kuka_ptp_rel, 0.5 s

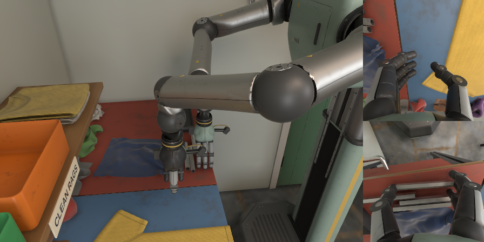R joints 76 13 -108 92 -68 -14 82, 445 -15 821, 0 2 -100, 6 100 2, 120, tips 0 -67 146, 23 60 149, 0 71 146, -23 60 149. L joints 87 34 -104 85 -73 -2 50, 571 210 907, 1 1 -100, 3 100 1, 30, tips 0 25 145, 23 -23 147, 0 -23 147, -23 -23 147. Torso joints 811. Base. Camera 577 799 1511, -5 -84 -54, -100 8 -3

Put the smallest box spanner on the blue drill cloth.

R: PTP_REL {A1 1.49, A2 0.58, A3 1.33, A4 2.01, A5 -1.95, A6 0.87, A7 1.48}
R: GRIP(105.6)
R: SET_thumb({thumb_x 0.0, thumb_y -2.0, thumb_z -0.4})
R: SET_middle({middle_x 0.0, middle_y 1.3, middle_z -0.6})
L: GRIP(30.3)
